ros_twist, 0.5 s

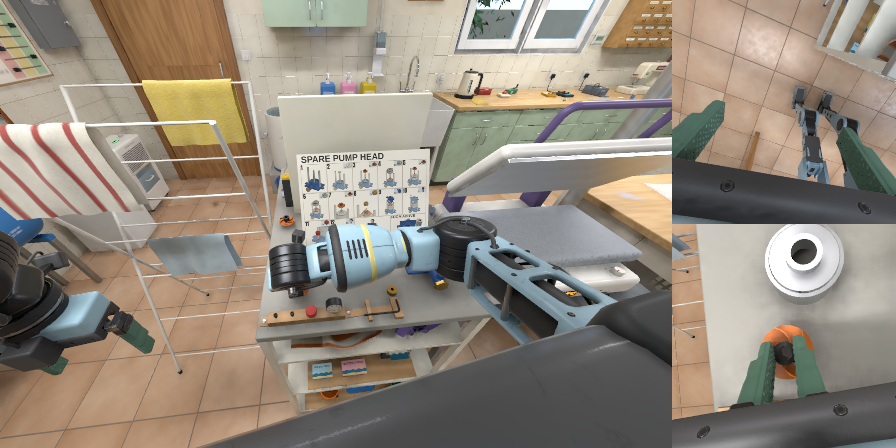R 467 -10 54, 47 -3 -88, -6 -100 0, 19. L 321 296 180, 0 0 -100, 0 -100 0, 110. Base. Head -14 41. Camera 102 -20 565, 73 -19 -66, -25 -97 0

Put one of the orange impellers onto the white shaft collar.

right_twist: {linear: {x: 0.010, y: -0.197, z: 0.140}, angular: {x: 0.00, y: -0.01, z: -0.06}}
right_gripper: {position: 0.000}
left_twist: {linear: {x: 0.000, y: 0.000, z: 0.000}, angular: {x: 0.00, y: 0.00, z: 0.00}}
left_gripper: {position: 0.110}
cmd_vel: {linear: {x: 0.000, y: 0.000}, angular: {z: 0.000}}
head: {pan: 0.00, tilt: 0.00}
